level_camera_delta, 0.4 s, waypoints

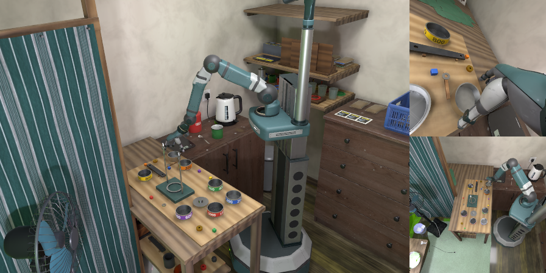R -242 1042 1828, 0 100 0, -99 0 14, 72, tips 15 -12 123, 15 105 124, 6 43 74. Base. Camera 1116, -2 46 89, 100 5 0

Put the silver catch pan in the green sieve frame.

R499534500500500500499t500500500i500500500m500500500 B500500500
